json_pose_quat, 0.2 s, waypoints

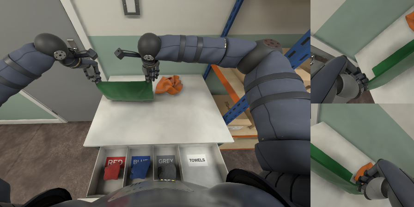R 548 -7 1010, -5 1 -100, 100 -5 -5, 0, tips 14 42 124, 22 53 126, 3 50 126, -13 47 122, -28 49 109. L 565 248 1011, -5 1 -100, -99 11 5, 0, tips 15 -38 124, 21 -50 126, 4 -50 125, -13 -47 121, -28 -49 110. Base. Head -5 52. Camera 125 -7 1353, 61 -5 -79, -9 -100 0
{"right": {"position": [0.548, -0.007, 1.010], "rotation": [0.020, -0.724, -0.689, 0.017], "gripper": 0.000, "thumb": [0.014, 0.042, 0.124], "index": [0.022, 0.053, 0.126], "middle": [0.003, 0.050, 0.126], "ring": [-0.013, 0.047, 0.122], "little": [-0.028, 0.049, 0.109]}, "left": {"position": [0.565, 0.248, 1.011], "rotation": [0.016, 0.667, -0.745, -0.022], "gripper": 0.000, "thumb": [0.015, -0.038, 0.124], "index": [0.021, -0.050, 0.126], "middle": [0.004, -0.050, 0.125], "ring": [-0.013, -0.047, 0.121], "little": [-0.028, -0.049, 0.110]}, "base": [0.000, 0.000, 0.000], "head": [-0.088, 0.907]}

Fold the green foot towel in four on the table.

{"right": {"position": [0.532, -0.006, 1.001], "rotation": [0.022, -0.724, -0.689, 0.019], "thumb": [0.020, 0.078, 0.104], "index": [0.018, 0.029, 0.115], "middle": [0.005, 0.038, 0.120]}, "left": {"position": [0.548, 0.250, 1.002], "rotation": [0.018, 0.666, -0.745, -0.024], "thumb": [0.020, -0.074, 0.105], "index": [0.019, -0.028, 0.114], "middle": [0.005, -0.041, 0.120], "little": [-0.028, -0.050, 0.109]}, "head": [-0.086, 0.907]}
